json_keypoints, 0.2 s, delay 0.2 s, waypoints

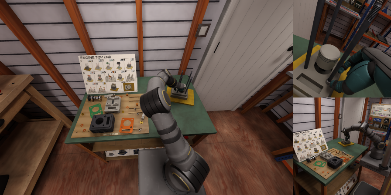R 550 -113 100, 31 -15 -94, -30 -95 5, 11, tips 13 23 104, 12 56 106, 6 36 62. Base. Camera 17 154 657, 65 -4 -76, -6 -100 0
{"arm": {"points": [513.6, -95.2, 212.9, 555.1, -98.7, 99.3, 545.7, -128.1, 101.0], "thumb": [13.2, 22.6, 104.4], "index": [12.5, 56.1, 105.8], "middle": [5.6, 36.1, 62.3]}, "base": [0.0, 0.0, 0.000]}

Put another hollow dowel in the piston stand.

{"arm": {"points": [505.6, -92.1, 220.0, 547.0, -95.4, 106.4, 537.5, -125.2, 108.1], "thumb": [13.3, 22.0, 104.7], "index": [12.2, 56.4, 105.8], "middle": [5.6, 36.2, 62.5]}, "base": [0.6, -0.6, 0.001]}
